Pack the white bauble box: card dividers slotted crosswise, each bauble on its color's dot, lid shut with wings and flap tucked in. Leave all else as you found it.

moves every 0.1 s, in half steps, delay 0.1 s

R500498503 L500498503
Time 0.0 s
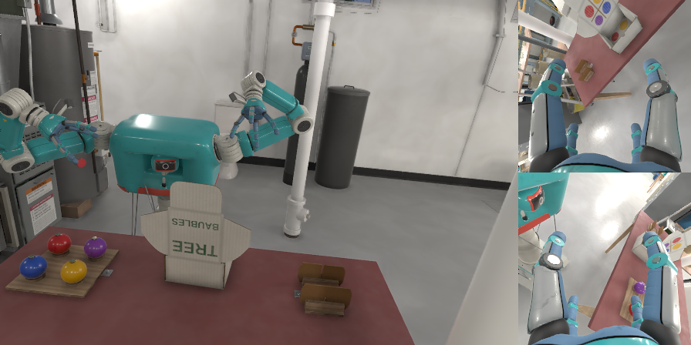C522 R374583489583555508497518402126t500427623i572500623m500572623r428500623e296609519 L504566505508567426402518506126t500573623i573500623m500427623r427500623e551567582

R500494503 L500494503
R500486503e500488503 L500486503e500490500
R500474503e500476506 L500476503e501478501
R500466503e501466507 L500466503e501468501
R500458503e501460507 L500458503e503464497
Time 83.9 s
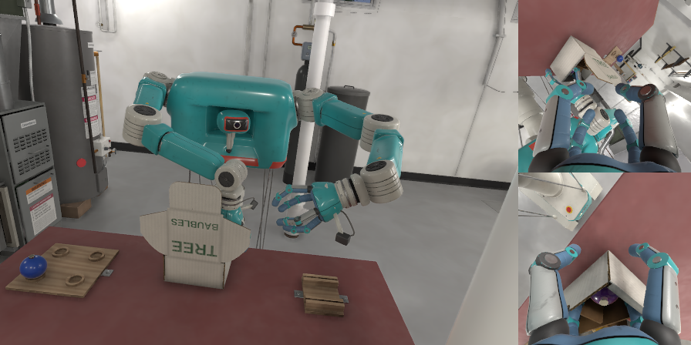C522 R493630440500600500492500400081t500449624i551500623m500544623r455500624e428557466 L523584403412547509489500401046t500529623i529500623m500470623r470500623e590548467

hold
hold
hold
Rm500505500r497500500
Rr496500500
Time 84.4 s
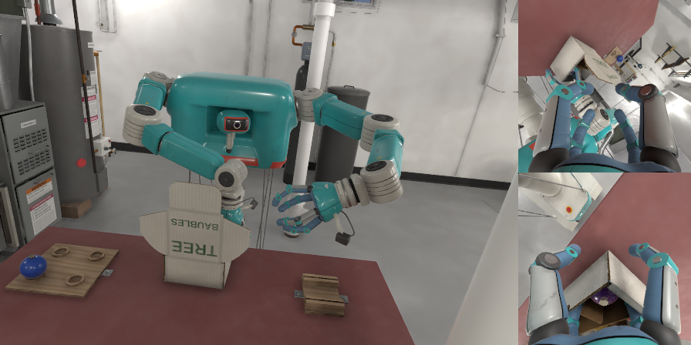C522 R493630440500600500491500400081t500449624i551500623m500544623r455500624e428557466 L523584403412547509489500401046t500529623i529500623m500470623r470500623e590548467

Rm500505500r495500500
Rr498500500
Rm500501500r501500500
Rm500499500
hold
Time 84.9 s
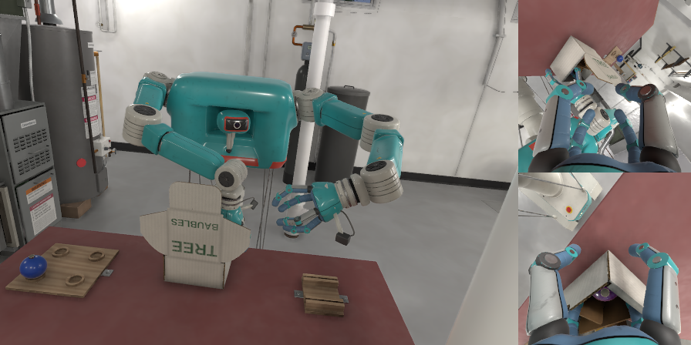C522 R493630440500600500491500400086t500449624i551500623m500549623r452500624e428557466 L523584403412547509489500401046t500529623i529500623m500470623r470500623e590548467

hold
hold
R501476501r500500499
R501454501r499500499
R500440500
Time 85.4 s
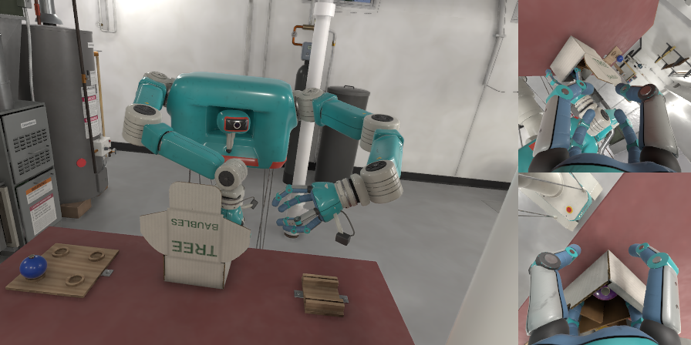C522 R493628440500600500491500400085t500449624i551500623m500548623r453500624e427556466 L523584403412547509489500401046t500529623i529500623m500470623r470500623e590549467

R499434501
R482436501
R462446498
R432468494
R408488492
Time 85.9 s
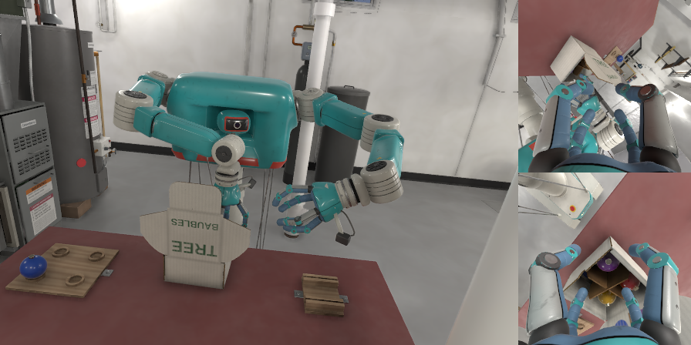C522 R489613439500600500492500400085t500449624i551500623m500548623r452500623e421547464 L523584403412547509489500401046t500529623i529500623m500470623r470500623e590548467

R398498493
R400498492
R400498492
R400498492
R400500489
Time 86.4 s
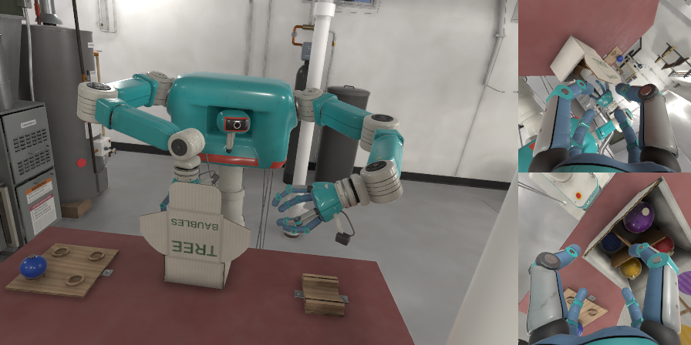C522 R462611436500600499492499400085t500449624i551500623m500548623r452500623e397544466 L523584403412547509489500401046t500529623i529500623m500470623r470500623e590549467

R400500486
R401500482
R403500478
R404502474
R407502471
